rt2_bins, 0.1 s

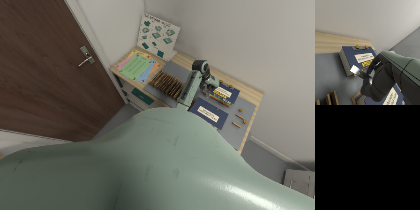R 613 -266 937, -3 -3 -100, 14 -99 2, 8, tips 23 36 129, 25 71 131, 8 55 75, -13 52 68. Base. Camera 90 11 1627, 42 8 -90, 18 -98 0

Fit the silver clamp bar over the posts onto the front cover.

0 121 124 130 129 130 142 255 128 128 128 128 128 128 128 128 128 128 128 128 128 128 128
